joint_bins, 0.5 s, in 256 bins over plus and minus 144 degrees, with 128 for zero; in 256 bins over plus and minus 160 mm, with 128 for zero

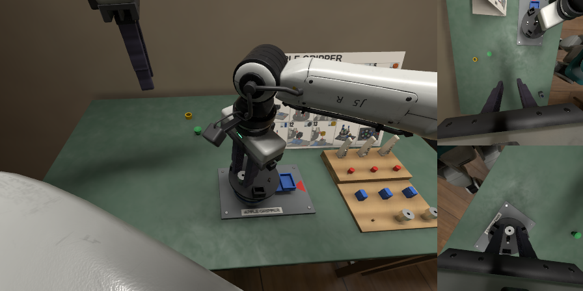R joints 95 -3 -94 86 -85 86 -60, 385 93 120, 0 0 -100, 53 85 0, 33. L joints 122 63 -93 103 -69 111 -5, 399 329 307, 0 0 -100, -75 -66 0, 39. Torso joints 396. Base. Camera 140 35 511, 59 29 -76, 44 -90 0

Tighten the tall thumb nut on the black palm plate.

127 128 129 128 127 129 95 66 128 128 128 128 128 128 128 77 128 128 128 128
